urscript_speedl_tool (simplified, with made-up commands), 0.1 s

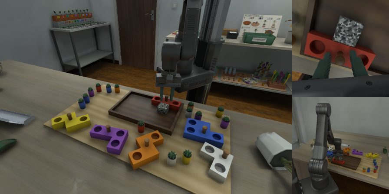R 101 393 598, 0 100 0, -100 0 2, 36. Base. Camera 454, 0 54 84, 100 0 0

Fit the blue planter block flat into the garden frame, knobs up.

speedl(in_tool([0.002, -0.003, -0.042, 0.00, 0.00, 0.00]), a=5)
rq_move(172)
set_base([0.000, 0.000, 0.00])
